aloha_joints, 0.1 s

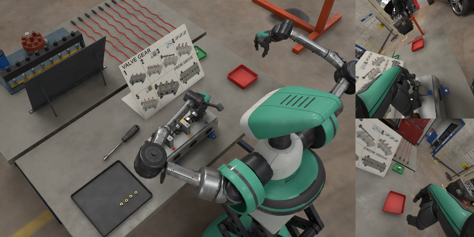R joints 124 87 -89 114 -102 85 -140, 472 -400 252, -1 0 -100, 97 -26 -1, 22, tips 15 21 124, 16 72 125, 6 44 74, -10 40 66, -21 39 60. L joints 123 41 -106 117 97 -47 16, 435 -10 155, 1 1 -100, -48 88 1, 7, tips 18 -31 106, 18 -63 108, 7 -43 74, -10 -40 66, -21 -39 60. Torso joints 227. Base. Camera -257 697 1404, 47 -38 -80, -65 -76 -2
[2.153, 0.707, -1.855, 2.045, 1.694, -0.813, 0.271, 0.07, 0.018, -0.031, 0.106, 0.018, -0.063, 0.108, 0.007, -0.043, 0.074, -0.010, -0.040, 0.066, -0.021, -0.039, 0.060, 2.159, 1.513, -1.562, 1.986, -1.788, 1.491, -2.438, 0.23, 0.015, 0.021, 0.124, 0.016, 0.072, 0.125, 0.006, 0.044, 0.074, -0.010, 0.040, 0.066, -0.021, 0.039, 0.060, 0.227, 0.000, 0.000, 0.000]

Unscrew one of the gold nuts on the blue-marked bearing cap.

[1.906, 0.695, -1.626, 1.881, 1.940, -0.984, -0.354, 0.07, 0.018, -0.031, 0.106, 0.017, -0.062, 0.108, 0.007, -0.043, 0.073, -0.010, -0.040, 0.066, -0.021, -0.039, 0.060, 2.158, 1.513, -1.563, 1.984, -1.789, 1.490, -2.439, 0.23, 0.015, 0.021, 0.124, 0.016, 0.073, 0.125, 0.006, 0.044, 0.074, -0.010, 0.040, 0.066, -0.021, 0.039, 0.060, 0.227, 0.000, 0.000, 0.000]
